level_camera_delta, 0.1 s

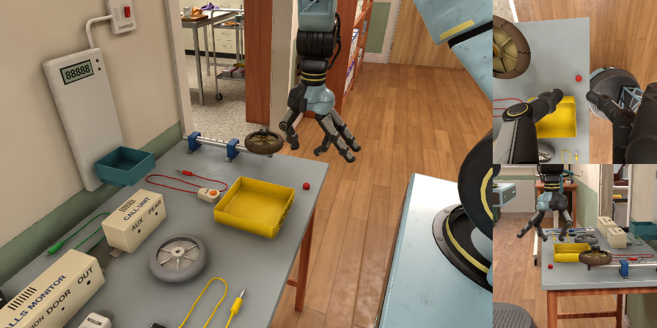R 157 426 770, 0 100 0, 87 0 -49, 42, tips 0 -34 175, 30 124 158, 0 31 178, -30 124 158. Camera 563, -1 53 85, 100 2 0

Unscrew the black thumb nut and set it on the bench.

R472477536500512500502t500499501i500501499m500501500r500501499
